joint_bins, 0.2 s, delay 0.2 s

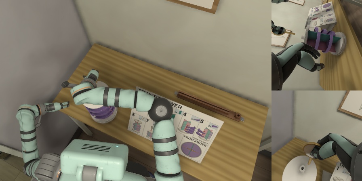R joints 126 16 -67 84 100 -110 156, 452 201 406, 23 42 -88, 95 -28 12, 2, tips 14 30 104, 21 43 106, 6 45 105. L joints -2 38 42 123 123 -102 -39, 378 394 171, 57 -6 -82, -32 90 -29, 26, tips 13 -20 105, 20 -58 106, 5 -59 105. Torso joints 233. Base. Camera 47 -168 1222, 43 17 -89, 24 -97 -6

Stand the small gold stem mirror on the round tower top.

127 126 126 127 127 129 130 0 128 128 128 128 128 128 128 128 128 128 128 128 128 128 128 128 82 128 128 128 128 128 128 128 128 128 128 128 128 128
